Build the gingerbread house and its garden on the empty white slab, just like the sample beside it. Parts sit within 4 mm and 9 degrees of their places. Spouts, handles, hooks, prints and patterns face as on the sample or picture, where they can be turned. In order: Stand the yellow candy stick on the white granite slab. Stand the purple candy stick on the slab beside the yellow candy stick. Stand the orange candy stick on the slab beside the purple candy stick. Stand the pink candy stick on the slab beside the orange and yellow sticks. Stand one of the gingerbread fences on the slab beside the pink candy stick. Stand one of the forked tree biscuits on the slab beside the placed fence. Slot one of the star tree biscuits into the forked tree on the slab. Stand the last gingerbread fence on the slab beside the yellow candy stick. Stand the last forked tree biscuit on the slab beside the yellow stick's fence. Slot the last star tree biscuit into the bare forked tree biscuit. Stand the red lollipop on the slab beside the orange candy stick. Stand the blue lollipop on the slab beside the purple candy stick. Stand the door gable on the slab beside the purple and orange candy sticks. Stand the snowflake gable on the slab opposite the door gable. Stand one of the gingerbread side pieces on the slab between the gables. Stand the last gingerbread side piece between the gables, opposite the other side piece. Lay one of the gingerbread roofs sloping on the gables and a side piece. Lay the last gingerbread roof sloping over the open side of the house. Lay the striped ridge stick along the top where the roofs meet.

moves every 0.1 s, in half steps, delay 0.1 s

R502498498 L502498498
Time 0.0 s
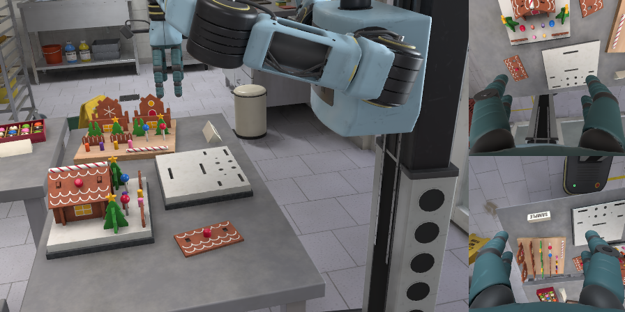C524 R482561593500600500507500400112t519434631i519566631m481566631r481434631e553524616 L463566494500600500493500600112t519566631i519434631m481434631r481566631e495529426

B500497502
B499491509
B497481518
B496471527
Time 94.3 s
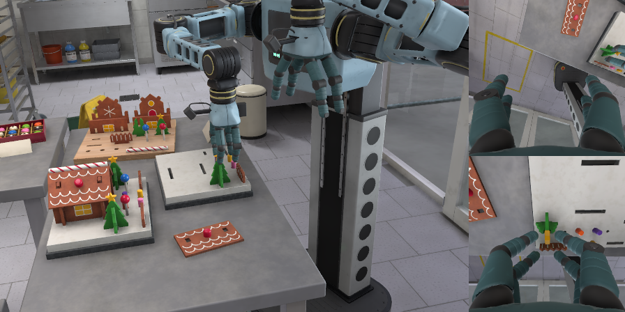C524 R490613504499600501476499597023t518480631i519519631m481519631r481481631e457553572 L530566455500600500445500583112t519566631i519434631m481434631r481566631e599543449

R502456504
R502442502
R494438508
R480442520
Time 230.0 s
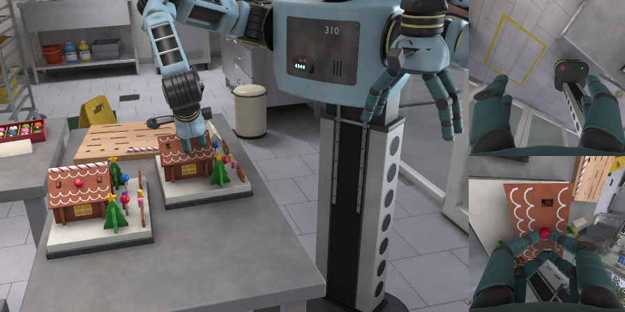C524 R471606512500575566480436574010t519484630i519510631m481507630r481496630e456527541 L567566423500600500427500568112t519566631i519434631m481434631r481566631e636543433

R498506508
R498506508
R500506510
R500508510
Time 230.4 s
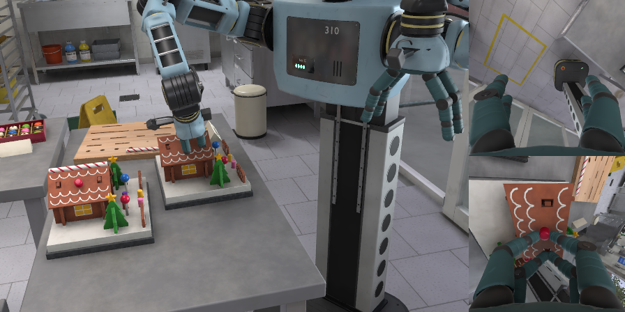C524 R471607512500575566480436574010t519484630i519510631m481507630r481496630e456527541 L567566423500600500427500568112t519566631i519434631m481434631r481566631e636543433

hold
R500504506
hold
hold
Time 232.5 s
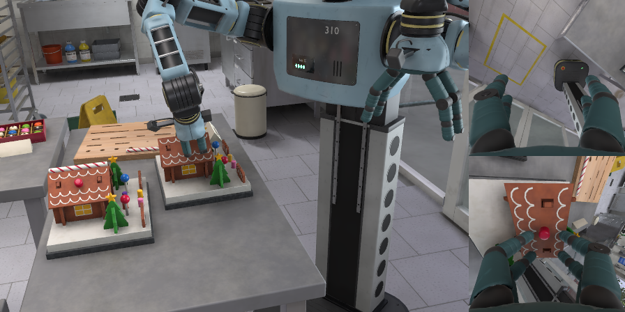C524 R471608513500575566480436574037t519473631i519526631m481526631r481474631e455528542 L567566423500600500427500568112t519566631i519434631m481434631r481566631e636543433

R500490494
R500480488
R494472482498500498500
R478466484494498496500
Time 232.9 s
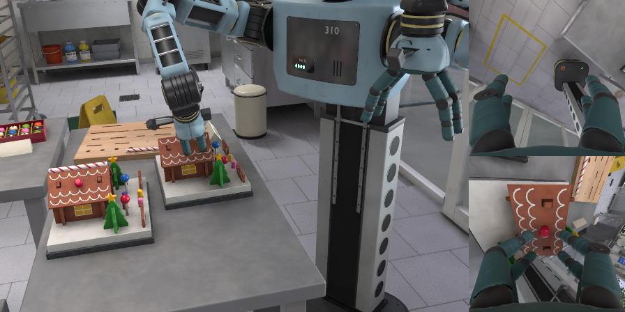C524 R471606512500575566480436574037t519473631i519526631m481526631r481474631e456527541 L567566423500600500427500568112t519566631i519434631m481434631r481566631e636543433

R454464492488496494500
R422466509480494490500
R396472523474492488500
R376482535470492486500e469498596
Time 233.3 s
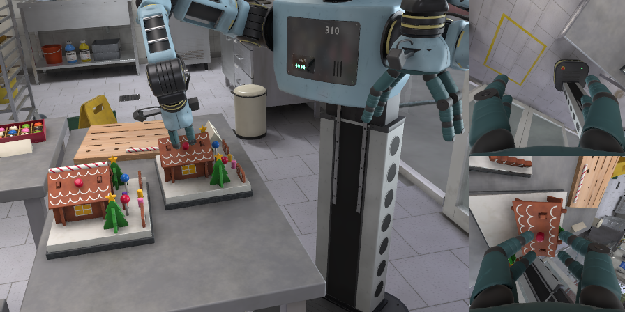C524 R463601510502580560476442578037t519473631i519526631m481526631r481474631e454525545 L567566422500600500427500568112t519566631i519434631m481434631r481566631e636543433

R370490543470490486500
R366500545470490486500e473524598
R368508547470488488500e475538592
R368518549470488488500
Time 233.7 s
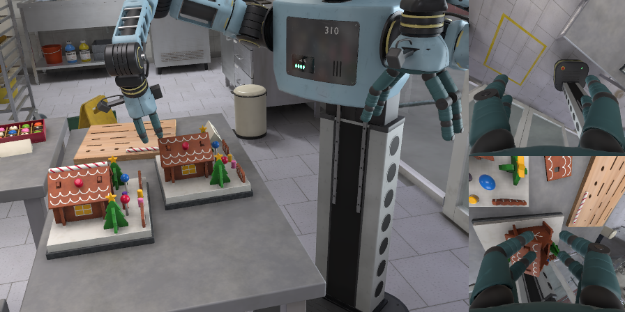C524 R442600516506589545468459585037t519473631i519526631m481526631r481474631e449526561 L567566423500600500427500568112t519566631i519434631m481434631r481566631e636543433

R372530551470488488500e483556574
R376544551468488490500
R382558549468488490500
R394576545468488492500
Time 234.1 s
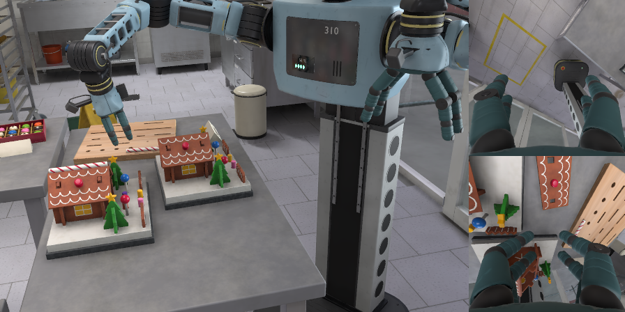C524 R421605523511595530460477589037t519473631i519526631m481526631r481474631e446534574 L567566423500600500427500568112t519566631i519434631m481434631r481566631e636543433

R410590539468488492500
R436600529470490494500
R458596520474490496500
R480580510482494498500
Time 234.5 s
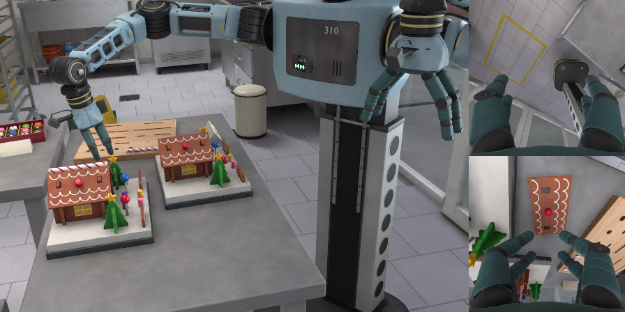C524 R407619529515598514454494588037t519473631i519526631m481526631r481474631e445543579 L567566423500600500427500568112t519566631i519434631m481434631r481566631e636543433

R492556504
R500534502494498500500
R502518500
hold
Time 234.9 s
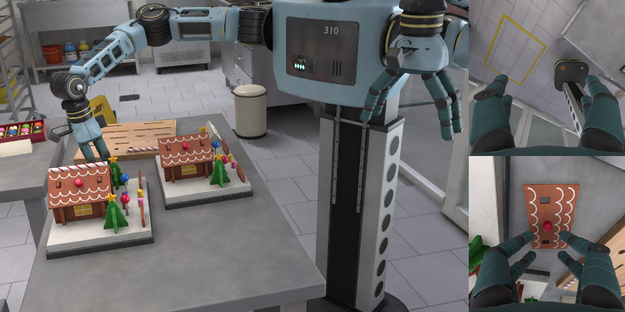C524 R405628529515598508452500588037t519473631i519526631m481526631r481474631e445547579 L567566423500600500427500568112t519566631i519434631m481434631r481566631e636543433

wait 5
R504498500
hold
hold
hold
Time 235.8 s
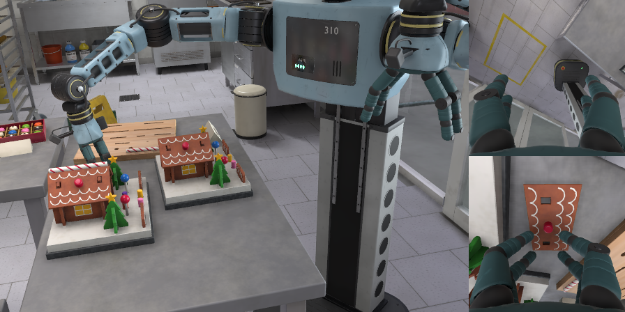C524 R406629529515599508451501587037t519473631i519526631m481526631r481474631e445548579 L567566423500600500427500568112t519566631i519434631m481434631r481566631e636543433

R502514504t500504500i500495500m500496500r500505500
R502526506502502502500
R502532506t500504500i500495500m500496500
R502528504t500504500i500495500m500496500r500505500
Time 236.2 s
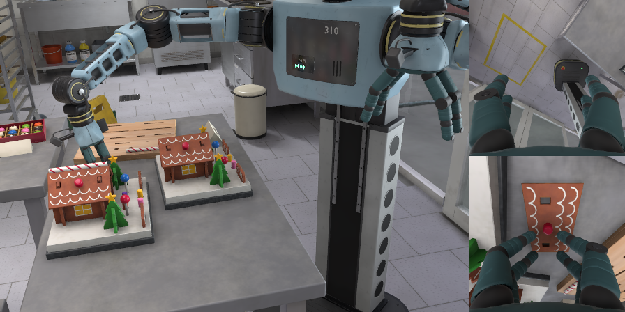C524 R406631529515599508452500588030t519477631i519522631m481523631r481478631e445548579 L567566423500600500427500568112t519566631i519434631m481434631r481566631e636543433

Rt500504500i500495500m500496500r500505500
R502508500t500504500i500495500m500496500
Rt500504500i500495500m500496500r500505500
Rt500504500i500495500m500496500r500505500
